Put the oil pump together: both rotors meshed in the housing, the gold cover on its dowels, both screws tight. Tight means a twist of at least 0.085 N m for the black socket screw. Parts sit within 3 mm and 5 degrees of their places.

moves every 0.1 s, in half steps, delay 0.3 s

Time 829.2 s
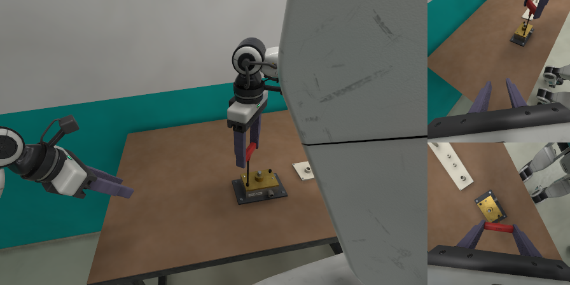C538 R516600364500600501444501417077e585546337 L436600341536585539574500432042e403586254

R499500502500618500500
R499500502500616500500
R500500500500616500500e502484494
R500500500502618501500
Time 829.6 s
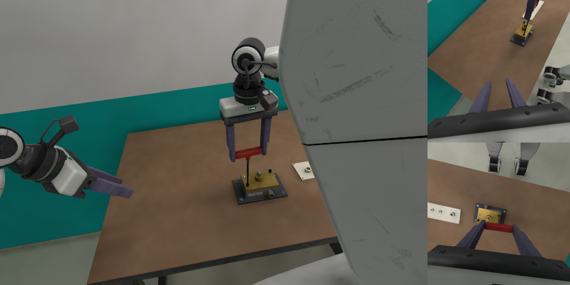C538 R516600364501600500402501479077e585545337 L436600341536585539574500432042e403586254

R500500500502618501500
R502500501499618502500
R502500501499618502500
R500500500500618500500
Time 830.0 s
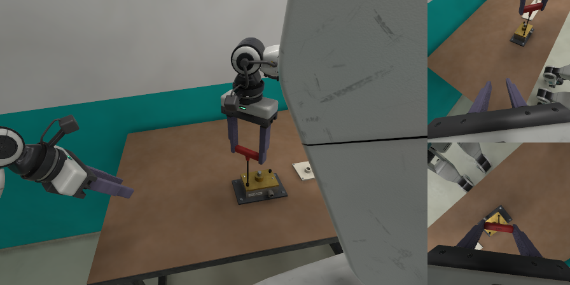C538 R516600364501600500429501571077e585542336 L437600341536585539574500432042e403586254

R500500500500618500500
R500500500500618500500e500480492
R500500500500618500500
R500500500502618501500
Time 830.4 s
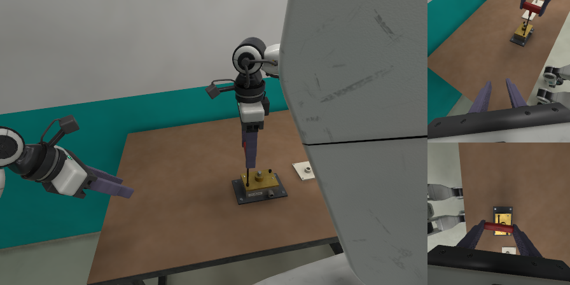C538 R517600364500600499511501599077e585540335 L436600341536585539574500432042e403586254

R500500500502618501500
R500500500500618500500
R499500502500618500500
R498500499500618500500e493474488
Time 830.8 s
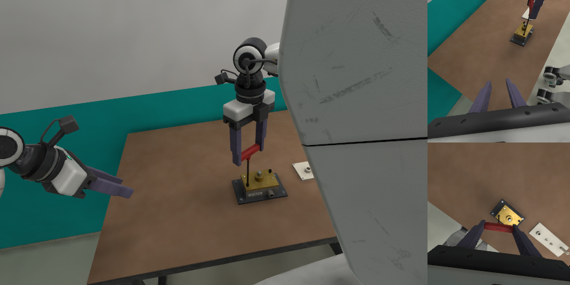C538 R517600364499600500584501554077e585536334 L436600341536585539574500432042e403586254

R500500500502618499500
R498500499502618499500
R500500500500618500500
R499498502500608500500
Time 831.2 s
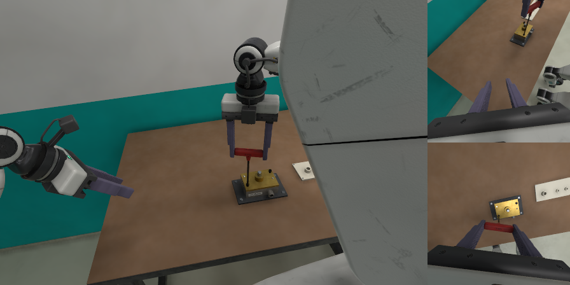C538 R517600364499600499598501479077e585532332 L437600341536585539574500432042e403586254

R500492500502560501500
R500486500502502501500
R499486502500444500500
R502496501501404498500
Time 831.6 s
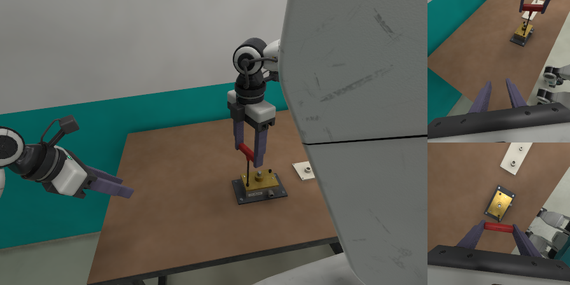C538 R516600364499600500542500409077e583528329 L436600341536585539574500432042e403586254

R502502501501388498500
R500500500500384500500
R500500500498384499500
R500500500500386500500e502514509
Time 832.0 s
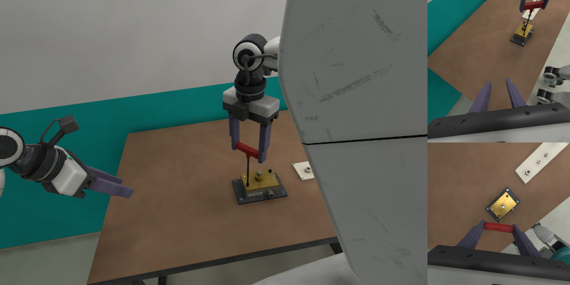C538 R517598364500600501573501431077e584529330 L436600341536585539574500432042e403586254

R500500500500386500500
R500500500500384500500
R499502502500384500500
R499500502500384500500
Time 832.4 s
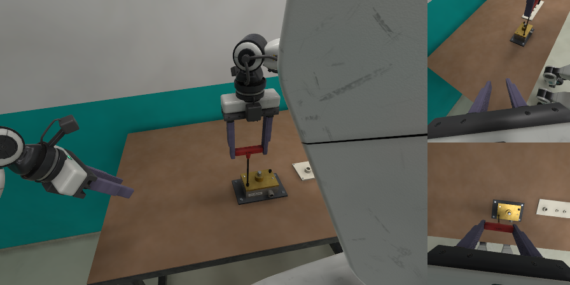C538 R517598364499600500598501522077e585533332 L436600341536585539574500432042e403586254

R500500500500384500500
R500500500500384500500
R500500500500384500500e497510503
R500500500500384500500
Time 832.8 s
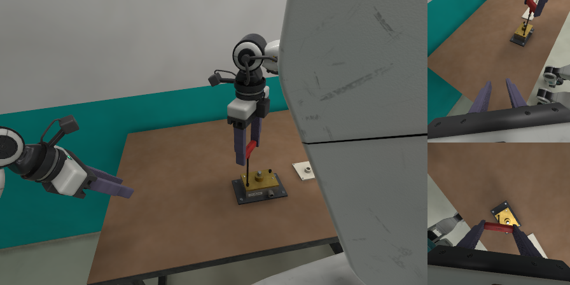C538 R517598364500600500545500589077e585537334 L436600341536585539574500432042e403586254

R498500499501384498500
R498500499501384498500
R498500499498382499500
R500500500498382499500
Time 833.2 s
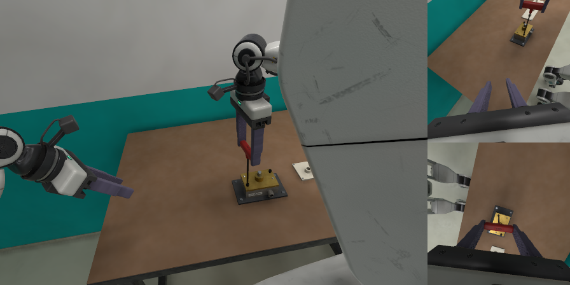C538 R517598364500600500460500592077e585540335 L436600341536585539574500432042e403586254

R500500500500384500500e501506502
R501500498502384501500
R501500498500384500500
R500500500501384498500
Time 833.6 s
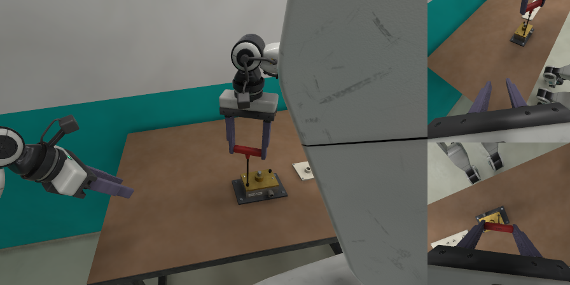C538 R516598364501600499407501537077e584543336 L436600341536585539574500432042e403586254

R500500500500384500500
R501500498500392500500
R500504500500432500500
R500506500
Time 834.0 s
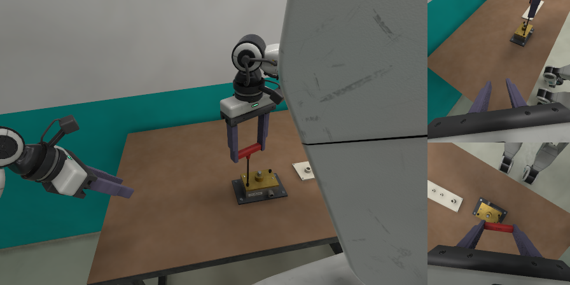C538 R516598364500600501418501443077e585545337 L436600341536585539574500432042e403586254

R500506500500496500500
R500508500
hold
hold
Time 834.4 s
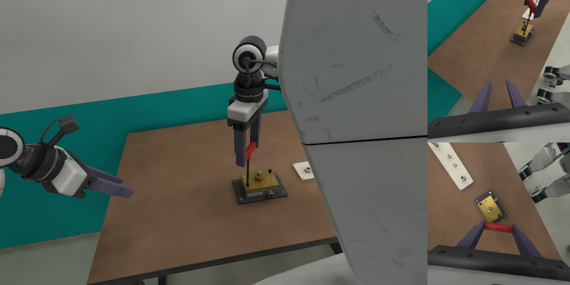C538 R516599364500600500447500415077e585547338 L436600341536585539574500432042e403586254

hold
R500500500500550500500
R500500500500598500500e499484496
R500500500500616500500
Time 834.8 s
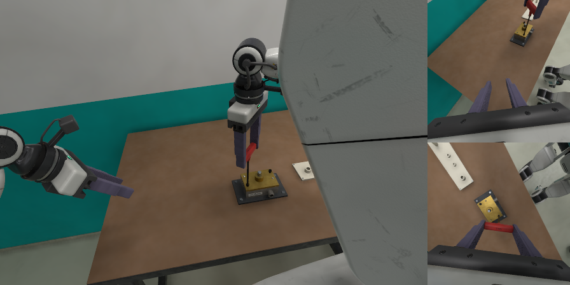C538 R516600364500600500448500415077e585548338 L436600341536585539574500432042e403586254

R500500500500616500500
R499500502500618500500
R499500502500618500500
R500500500500618500500
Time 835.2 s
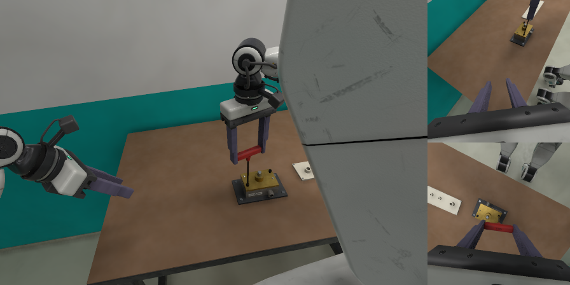C538 R516600364500600501409500458077e585545337 L436600341536585539574500432042e403586254

R500500500500618500500
R500500500500616500500
R500500500500616500500e502484494
R500500500502618501500
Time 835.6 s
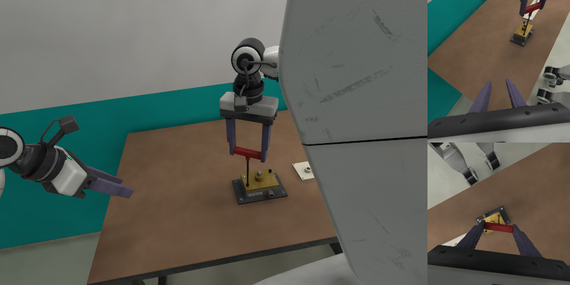C538 R516600364501600500416501554077e585544336 L436600341536585539574500432042e403586254

R500500500502618501500
R500500500499618502500
R500500500499618502500
R500500500502618501500
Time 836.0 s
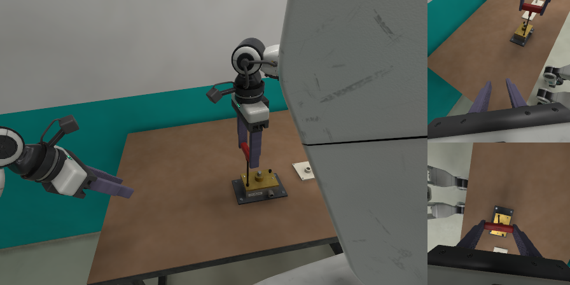C538 R517600364501600499477501597077e585541335 L436600341536585539574500432042e403586254

R500500500502618501500e500478492
R500500500500618500500
R500500500500618500500
R500500500502618501500
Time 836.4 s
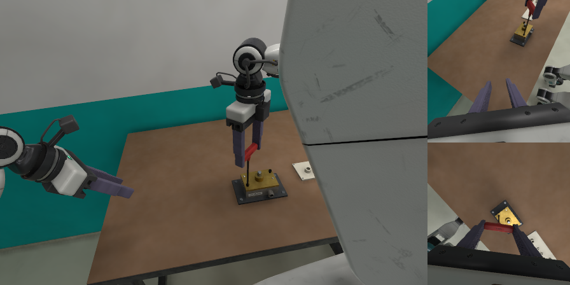C538 R517600364500600499562501579077e585538335 L437600341536585539574500432042e403586254

R500500500502618501500
R499500502500618500500e493476488
R499500502500618500500
R498500499502618499500
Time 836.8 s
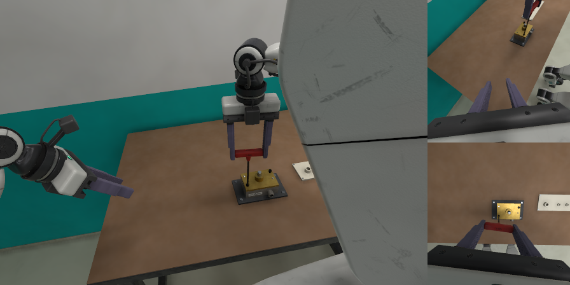C538 R517600364499600500599501490077e586534333 L436600341536585539574500432042e403586254

R498498499502608499500
R499492502500560500500
R501486502500502500500
R502486501502444501500
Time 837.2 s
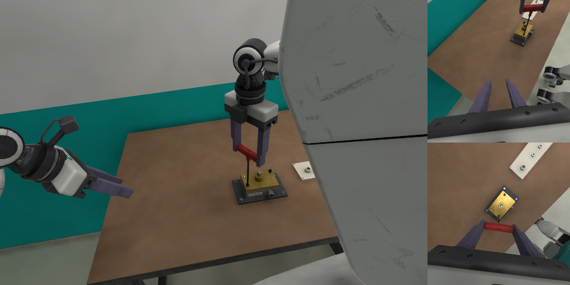C538 R517600364499600500563501423077e584529330 L436600341536585539574500432042e403586254

R501496498500404500500
R500502500498388499500
R499502502500386500500
R500500500500386500500
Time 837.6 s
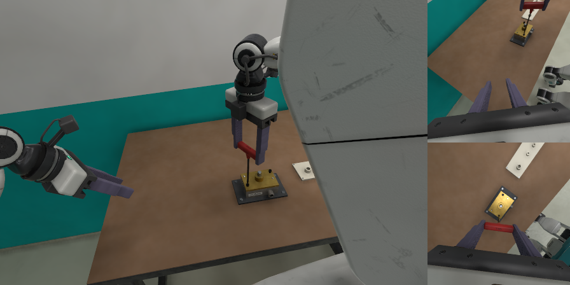C538 R517598364499600501557501418077e584528329 L436600341536585539574500432042e403586254

R502500501500384500500e502514507
R501500502500384500500
R500500500500384500500
R498500499500384500500
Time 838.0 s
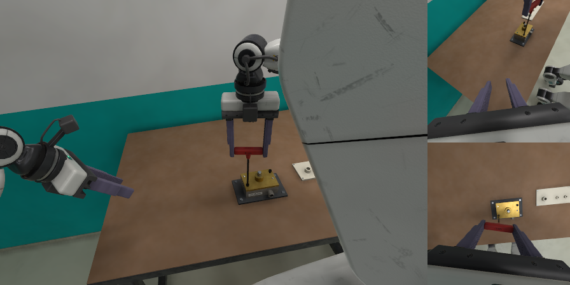C538 R517598364500600500600500500077e585533332 L436600341536585539574500432042e403586254

R500500500500384500500
R499500502500384500500
R500500500500384500500
R498500499500384500500
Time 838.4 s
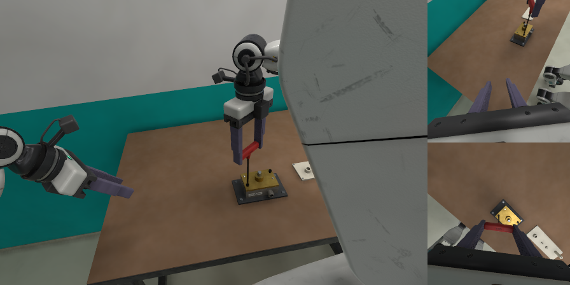C538 R517598364500600499563500577077e585537334 L436600341536585539574500432042e403586254

R498500499500384500500e497508503
R500500500500384500500
R500500500500384500500
R500500500500384500500
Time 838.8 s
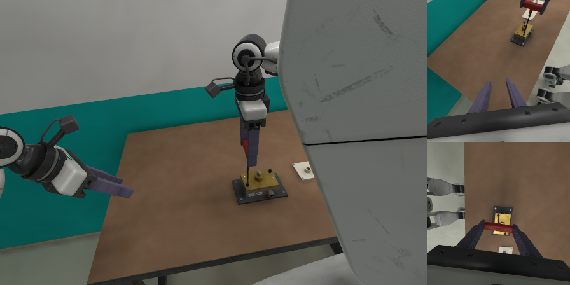C538 R516598364500600500481500598077e585540335 L436600341536585539574500432042e403586254

R498500499501384498500
R498500499501382498500
R501500498498382499500
R500500500500384500500
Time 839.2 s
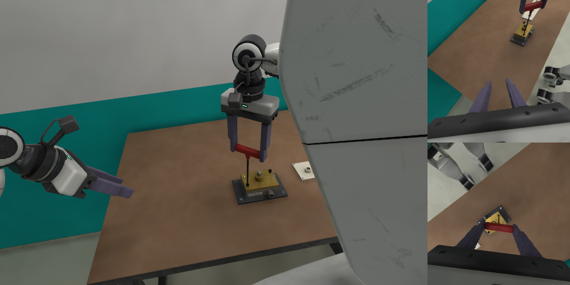C538 R516598364500600500412500548077e585543336 L437600341536585539574500432042e403586254

R500500500500384500500e502502501
R501500498501384498500
R500500500500392500500
R500504500500432500500
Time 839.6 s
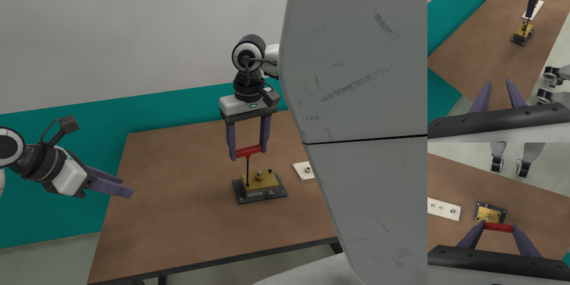C538 R516598364500600500407500462077e585546337 L437600341536585539574500432042e403586254

R500506500500476500500
R500506500
R500508500
hold
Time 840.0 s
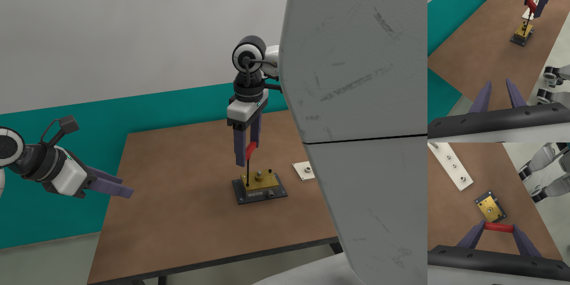C538 R516599364500600500447501415077e585547338 L436600341536585539574500432042e403586254

hold
hold
R500500500500548500500
R500500500500598500500
R500500500500616500500
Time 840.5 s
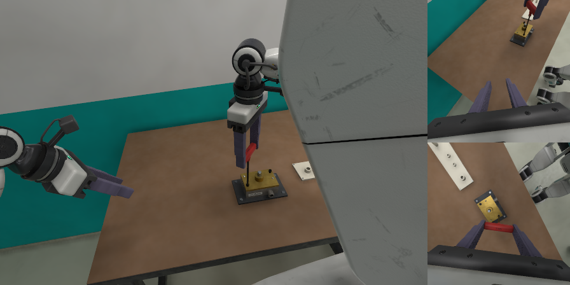C538 R516600364500600500448501415077e585547338 L436600341536585539574500432042e403586254

R500500500500618500500
R500500500500618500500
R500500500500616500500e499486496
R500500500500616500500
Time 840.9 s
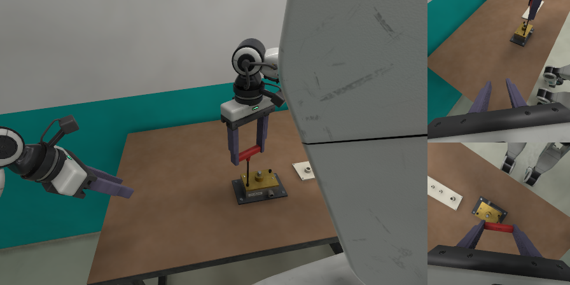C538 R516600364500600500409501458077e585546337 L436600341536585539574500432042e403586254

R500500500500618500500
R500500500500618500500
R500500500500618500500
R500500500500618500500e502484494
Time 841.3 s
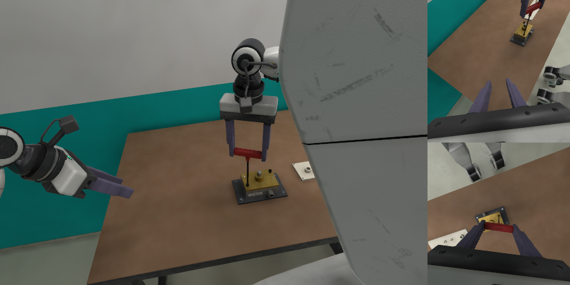C538 R516600364501600500410501543077e585544337 L436600341536585539574500432042e403586254

R500500500499618502500
R500500500502618501500
R500500500500618500500
R500500500500618500500
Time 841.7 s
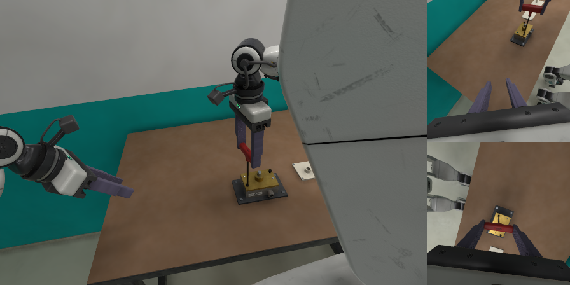C538 R517600364501600499478501597077e585541336 L436600341536585539574500432042e403586254

R500500500502618501500
R500500500502618501500e503478490
R500500500502618501500
R500500500500618500500
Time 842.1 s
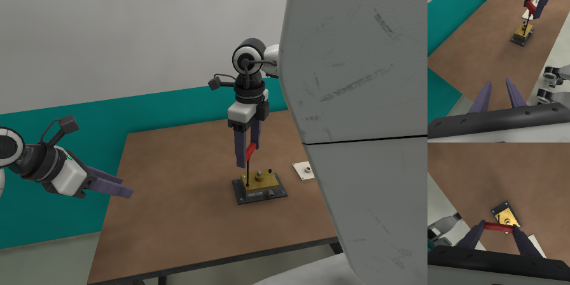C538 R517600364500600499562501579077e585539335 L436600341536585539574500432042e403586254

R500500500500618500500
R500500500500618500500
R500500500502618501500
R500500500501618498500e491474485
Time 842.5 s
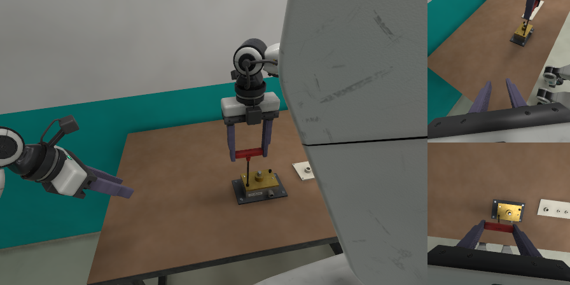C538 R517600364499600500600501501077e585535333 L436600341536585539574500432042e403586254

R499498502500608500500
R500492500501560498500
R500486500501502498500
R500486500501444498500
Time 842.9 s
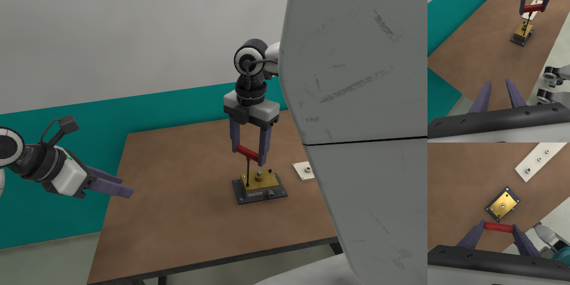C538 R517600364499600500572501430077e585530331 L436600341536585539574500432042e403586254

R500496500500404500500
R501502502500388500500
R502502501500386500500
R500500500500384500500
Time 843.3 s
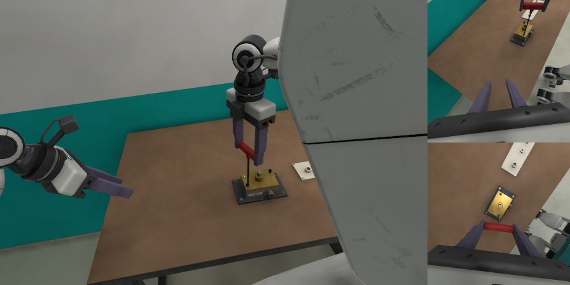C538 R516598364500600500557500418077e584529330 L436600341536585539574500432042e403586254

R500500500500384500500
R499500502500384500500
R499500502500384500500e501512504
R500500500500384500500
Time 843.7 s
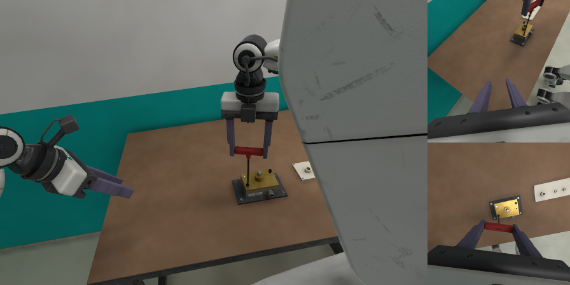C538 R517599364500600500598500479077e585534333 L436600341536585539574500432042e403586254

R500500500500384500500
R500500500498384499500
R500500500498384499500
R498500499500384500500
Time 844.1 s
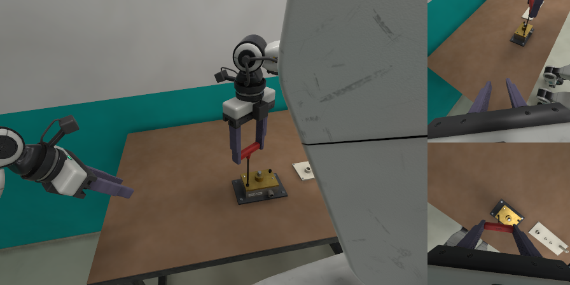C538 R517599364500600500571500570077e585537334 L436600341536585539574500432042e403586254

R498500499500384500500
R500500500500384500500
R500500500500384500500e499506502
R500500500500384500500
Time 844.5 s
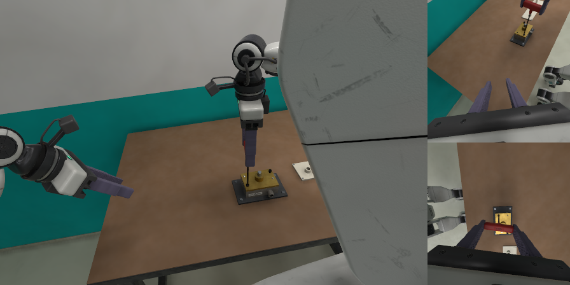C538 R517599364500600499492501600077e585541336 L436600341536585539574500432042e403586254

R498498499500384500500
R498500499500384500500
R500500500500384500500
R500500500501384498500
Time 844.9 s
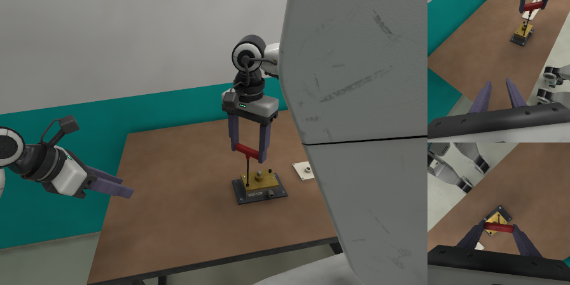C538 R516599364500600500418500557077e585543336 L436600341536585539574500432042e403586254

R501500498501384498500
R501502498500382500500
R500502500500390500500
R500502500500432500500
